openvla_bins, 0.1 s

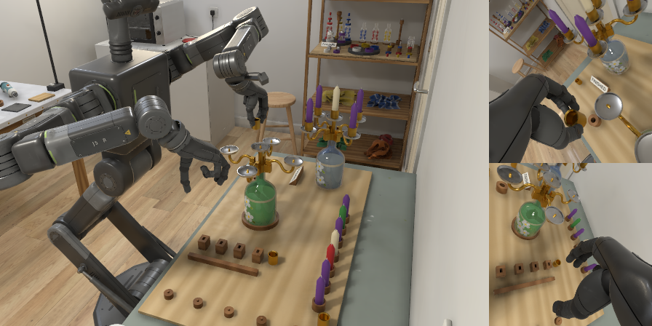R -97 47 1001, 2 88 48, 87 -25 42, 64, tips 15 7 125, 24 86 126, 6 86 126, -10 41 66, -21 39 60. L 37 -133 1301, 2 88 48, -61 39 -69, 19, tips 15 -27 124, 24 -61 125, 6 -63 125, -10 -43 56, -22 -41 51. Base. Camera 1571, -2 -88 -48

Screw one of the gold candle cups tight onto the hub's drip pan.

128 128 128 128 128 128 172 128 128 128 128 128 128 128 128 128 128 128 128 128 128 128 129 136 108 127 115 120 12 128 128 128 128 128 128 128 128 128 128 128 128 128 128 128 128 128 128
